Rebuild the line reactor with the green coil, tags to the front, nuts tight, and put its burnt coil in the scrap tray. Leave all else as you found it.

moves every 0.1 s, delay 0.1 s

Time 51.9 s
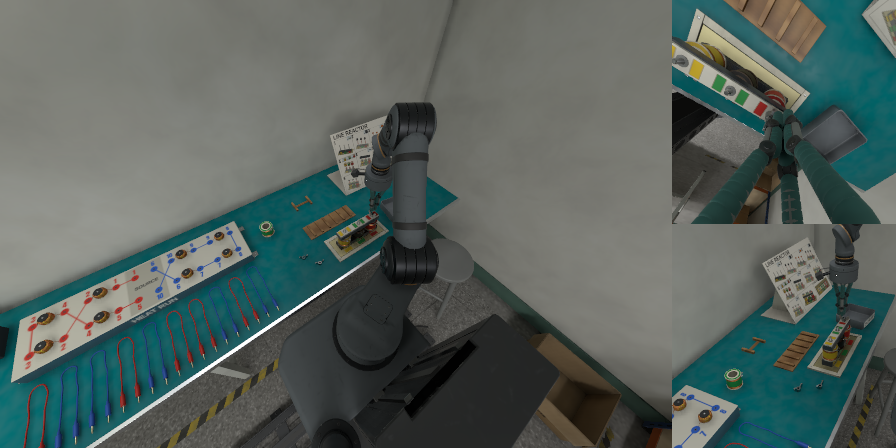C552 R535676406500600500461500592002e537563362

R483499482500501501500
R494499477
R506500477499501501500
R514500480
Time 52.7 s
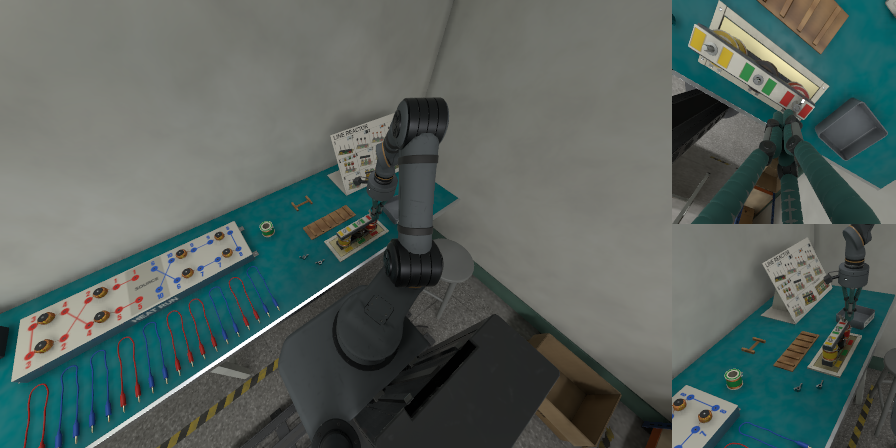C552 R538676395499600500462500593002e539557355

R509500524500501499500
R501500525500501499500
R491500522
R482499515501501500500
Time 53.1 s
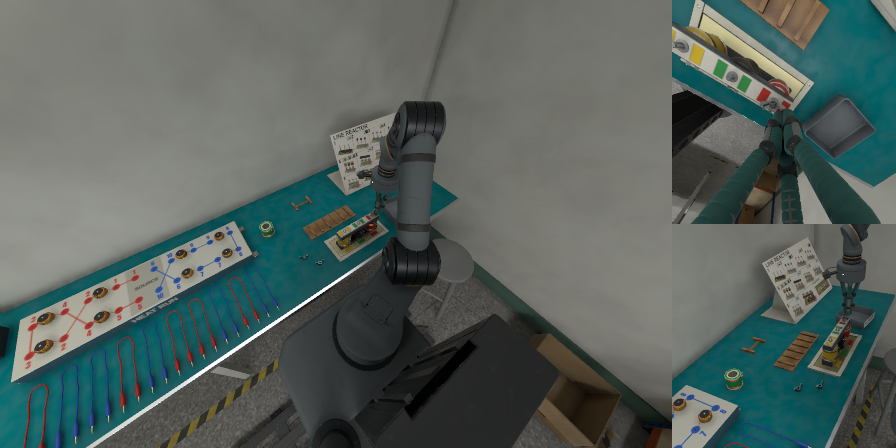C552 R541676404500600499464501593002e541561360

R477499506501501500500
R475500497e488498497
R477500488500501500500e490495492
R484499480
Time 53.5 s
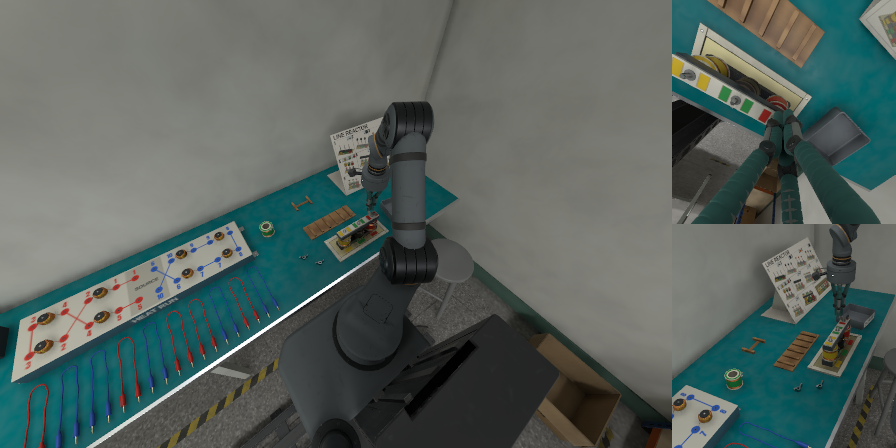C552 R532676405500600500465500594002e536562362

R497499478500501501500
R508500477
R517500480
R522500486499501500500
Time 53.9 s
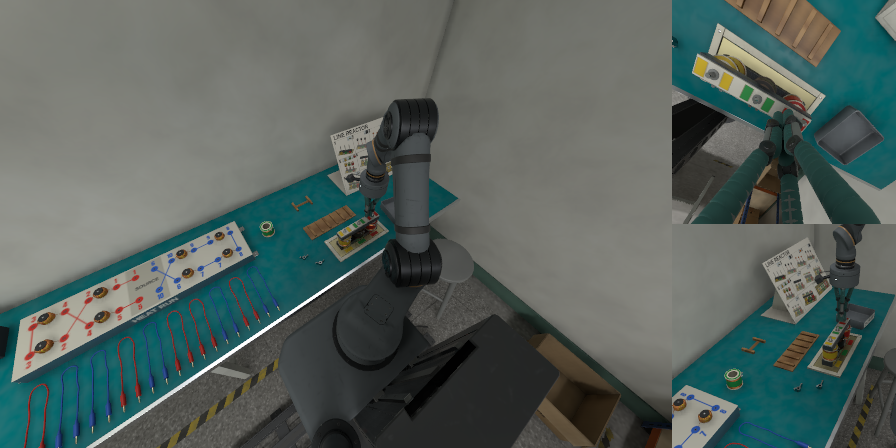C552 R531676396500600500466499594002e535558357

R524500497
R521500510500501500500
R516500519
R509500524500501499500
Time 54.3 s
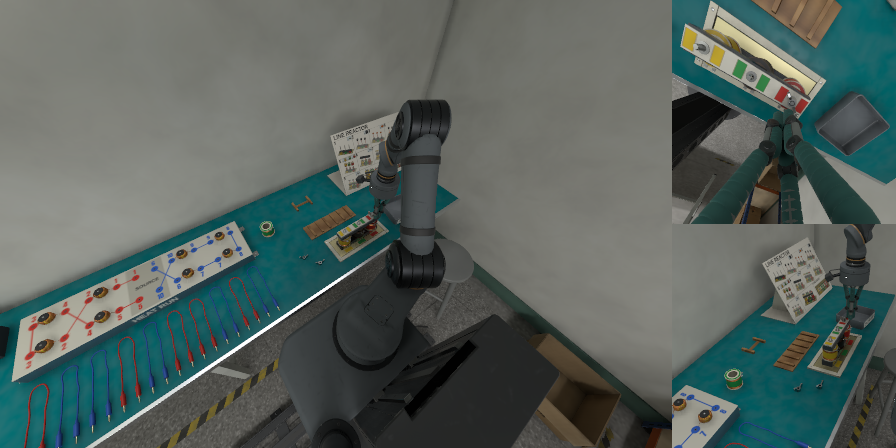C552 R540676397499600499467500595002e541558356

R499500525501501499500
R490500522
R482500512500501500500
R476500504
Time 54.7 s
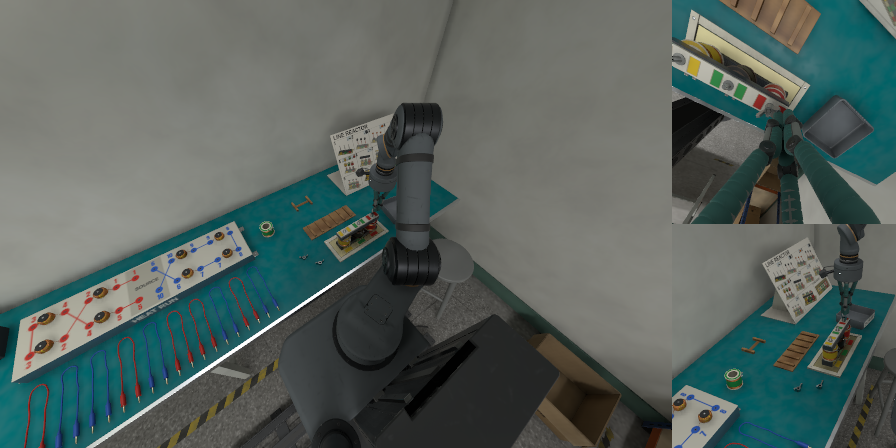C552 R539676406500600499468501595002e540562361

R475500495501501500500
R477499488
R488499480500501500500
R500500477
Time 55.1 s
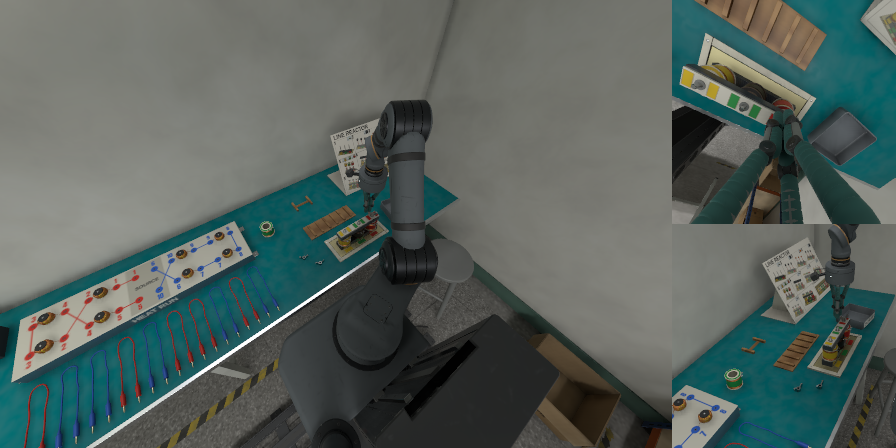C552 R530676403500600501469499595002e534561361

R510500477499501501500
R516500481
R522500489499502500500
R524500498
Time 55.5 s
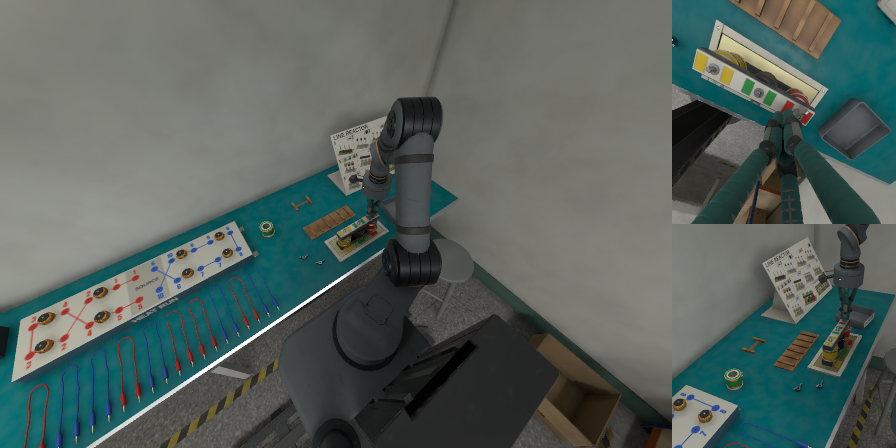C552 R534675395500600500471499596002e537557356

R520500510
R515500520
R507500525500501499500
R499500525
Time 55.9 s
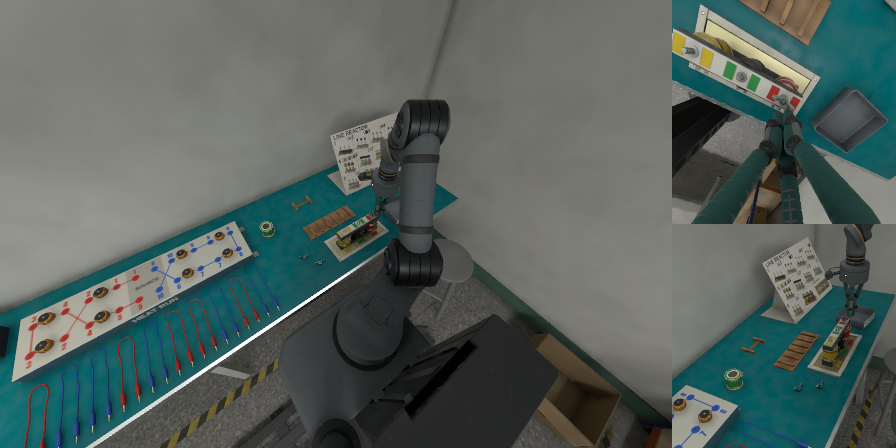C552 R541675400499600499472500596002e541559357

R488500519500501500500
R480500511e489505505
R475499503501501500500e487501499
R475499495
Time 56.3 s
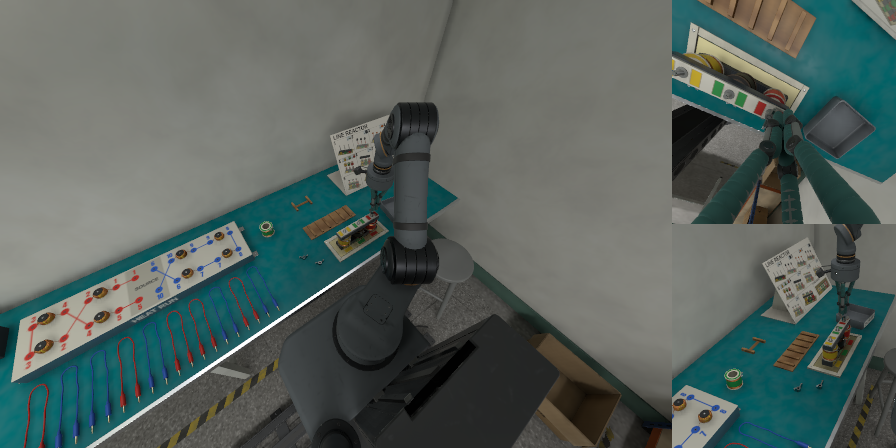C552 R536675406500600499473501596002e538562362

R480499485
R488500479500501501500
R500500477
R510500477
